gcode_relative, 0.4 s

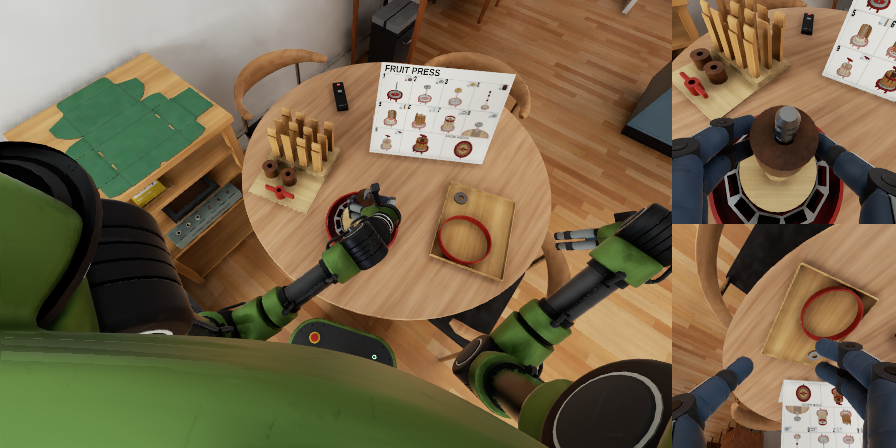R 491 -440 1000, 30 12 -95, -38 93 0, 55, tips 0 -36 145, 12 36 147, -12 35 147. L 489 51 937, 67 39 -63, 51 -86 0, 45, tips 0 31 144, 12 -32 146, -12 -31 146. Base. Camera 91 17 1619, 41 12 -90, 29 -96 0

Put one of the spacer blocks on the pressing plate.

T1 G91 G1 X0.0 Y0.0 Z0.0 A0.0 B0.0 C0.0 S54.9
T2 G91 G1 X0.0 Y0.0 Z-43.9 A0.0 B0.0 C0.0 S29.8
